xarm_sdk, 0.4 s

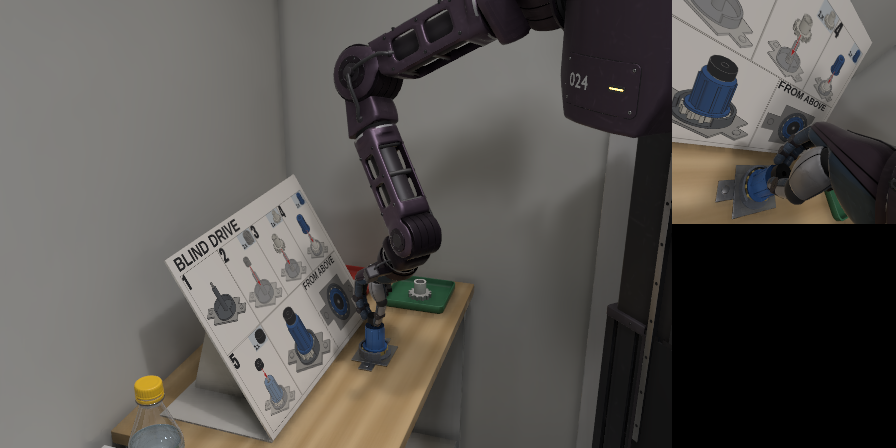R 248 -347 77, 0 -1 -100, 17 -99 1, 17, tips 13 25 104, 20 51 104, 6 58 105, -8 36 47, -18 35 43. Base. Camera 728 666 674, -36 -86 -36, -92 39 -2
arm.set_servo_cartesian([247.8, -346.8, 76.9, 179.4, 0.0, 9.7])
arm.set_gripper_position(179)
arm.move_thumb(12.9, 24.6, 104.2)
arm.move_index(19.8, 50.7, 103.9)
arm.move_middle(5.7, 57.5, 105.1)
arm.move_ring(-8.5, 36.0, 46.7)
arm.move_little(-18.1, 34.9, 42.7)
base.move(0.0, 0.0, 0.0)

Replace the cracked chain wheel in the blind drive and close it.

arm.set_servo_cartesian([244.7, -347.2, 77.9, 180.2, -0.6, -4.0])
arm.set_gripper_position(357)
arm.move_thumb(11.5, 15.4, 104.4)
arm.move_index(20.0, 63.7, 105.5)
arm.move_middle(5.5, 61.9, 105.0)
arm.move_ring(-8.5, 35.0, 49.7)
arm.move_little(-18.1, 33.9, 45.7)
base.move(0.1, 0.0, 0.0)
